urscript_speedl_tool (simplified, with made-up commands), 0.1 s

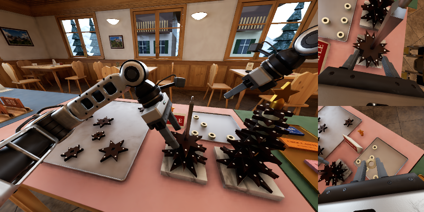R 271 141 380, -41 77 49, 77 0 64, 28. L 50 222 247, 53 84 -13, -24 0 -97, 67. Base. Camera 1131, 0 45 89, 100 0 0

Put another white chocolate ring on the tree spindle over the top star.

right: speedl(in_tool([0.145, -0.114, -0.118, -0.13, 0.00, 0.16]), a=5)
right: rq_move(255)
left: speedl(in_tool([-0.144, 0.036, -0.127, 0.25, 0.01, -0.40]), a=5)
left: rq_move(100)
set_base([0.000, 0.000, 0.00])
